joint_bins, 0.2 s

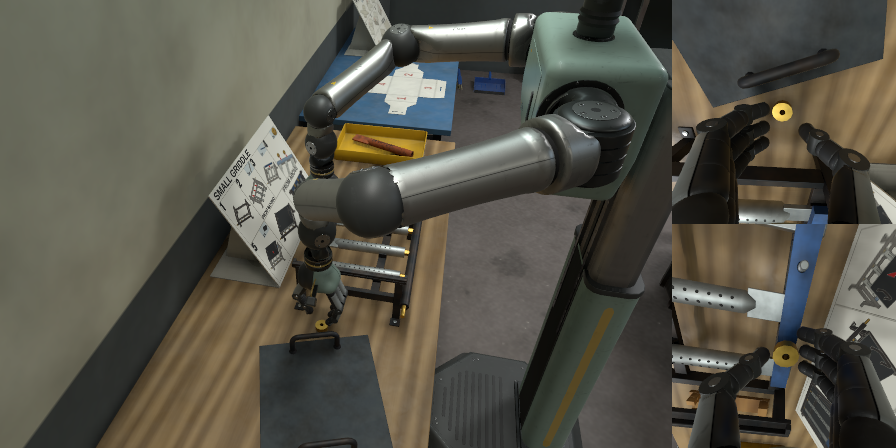R joints 84 10 -106 72 -73 -1 138, 566 -44 109, -1 -1 -100, 97 25 -1, 34, tips 0 -26 145, 23 23 146, 0 26 147, -23 24 146. L joints 88 36 -121 95 -58 -4 -32, 507 225 62, 0 0 -100, 100 0 0, 33, tips 0 26 145, 23 -25 147, 0 -24 147, -23 -24 147. Torso joints 816. Base. Camera 286 985 933, 18 -76 -62, -97 -23 -1

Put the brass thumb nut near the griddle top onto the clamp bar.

138 125 110 132 141 140 53 67 128 128 128 128 128 128 128 128 128 128 128 128 121 126 126 122 134 125 124 66 128 128 128 128 128 128 128 128 128 128 128 128 128 128 128 128
